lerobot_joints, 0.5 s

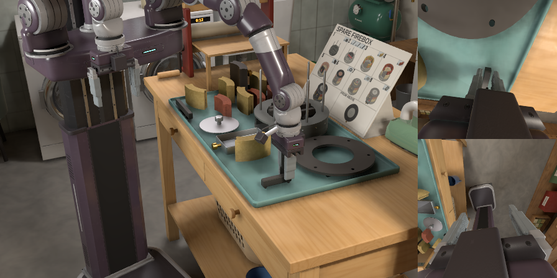R joints -13 8 21 127 0 24 14, 327 -125 303, 0 0 -100, 0 -100 0, 94. L joints 7 79 11 57 0 33 68, 548 250 42, 0 0 -100, 97 -26 0, 24. Torso joints 919. Base. Camera 1486 -644 792, -74 50 -45, 58 81 -4
{"right_j1.pos": -13.4, "right_j2.pos": 8.1, "right_j3.pos": 21.3, "right_j4.pos": 126.6, "right_j5.pos": -0.1, "right_j6.pos": 24.0, "right_j7.pos": 13.5, "right_grip.pos": 100, "left_j1.pos": 7.0, "left_j2.pos": 79.4, "left_j3.pos": 10.7, "left_j4.pos": 57.2, "left_j5.pos": -0.4, "left_j6.pos": 32.6, "left_j7.pos": 68.2, "left_grip.pos": 25, "t1.pos": 919.0, "forward.pos": 0.0, "left.pos": 0.0, "turn_left.pos": 0.0}

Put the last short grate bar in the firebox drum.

{"right_j1.pos": -13.4, "right_j2.pos": 8.1, "right_j3.pos": 21.3, "right_j4.pos": 126.6, "right_j5.pos": -0.1, "right_j6.pos": 24.0, "right_j7.pos": 13.5, "right_grip.pos": 100, "left_j1.pos": 7.0, "left_j2.pos": 77.8, "left_j3.pos": 11.0, "left_j4.pos": 58.5, "left_j5.pos": -0.4, "left_j6.pos": 32.8, "left_j7.pos": 68.1, "left_grip.pos": 0, "t1.pos": 919.0, "forward.pos": 0.0, "left.pos": 0.0, "turn_left.pos": 0.0}
